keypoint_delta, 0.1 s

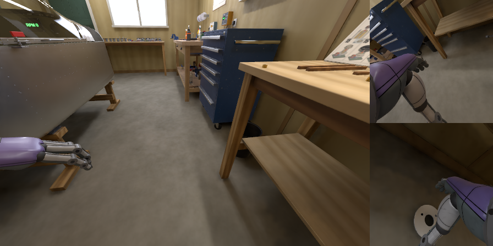R 398 766 -23, 0 100 0, 99 0 -13, 96, tips 15 -31 112, 21 124 112, 4 124 113, -13 125 109. L -268 237 123, 0 100 0, -71 0 -71, 96, tips 15 26 115, 22 -118 116, 4 -119 117, -12 -120 113. Base. Head 0 34. Camera 907, 0 57 82, 100 0 0

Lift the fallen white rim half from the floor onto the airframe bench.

R500500500500500500500499500t500500500i500499500m500499499r500500500 L500500500t499501499i500500500 B500492499
